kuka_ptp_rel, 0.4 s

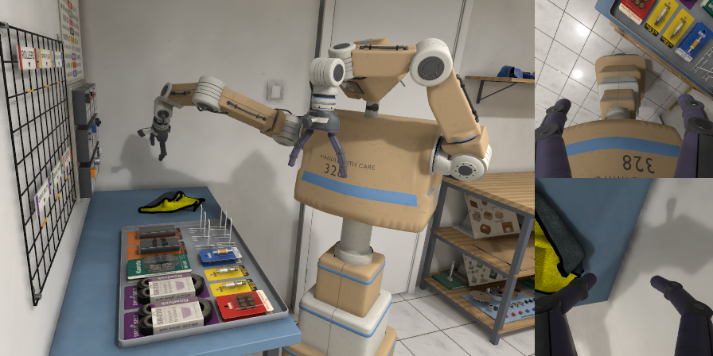R joints 119 29 91 80 37 25 -113, 141 -823 229, -30 -53 -80, -20 -78 59, 66, tips 0 -41 146, 0 41 146. L joints 154 -18 -107 76 -63 67 -79, 281 -43 339, 0 0 -100, 0 -100 0, 126, tips 0 75 146, 0 -74 147. Torso joints 485. Base. Camera 1120 345 566, -81 -52 -28, -55 83 7

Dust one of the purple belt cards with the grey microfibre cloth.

R: PTP_REL {A1 11.51, A2 10.40, A3 0.11, A4 -5.02, A5 12.33, A6 8.68, A7 -4.61}
L: PTP_REL {A1 -0.05, A2 0.04, A3 -0.06, A4 0.01, A5 0.02, A6 -0.01, A7 -0.05}
